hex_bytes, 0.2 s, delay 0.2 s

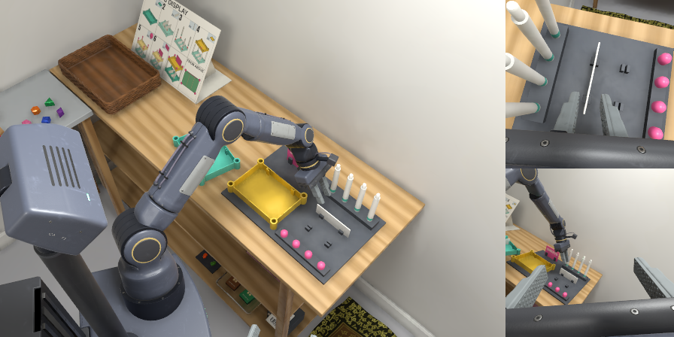R 53 881 295, 37 7 93, 85 -43 -31, 110. L 212 1209 831, 39 87 -32, -62 -1 -78, 26. Base. Camera 1327, 0 79 61, 100 0 0

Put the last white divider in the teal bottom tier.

80080080080080080000085C8048DF7D9805849C38800800800
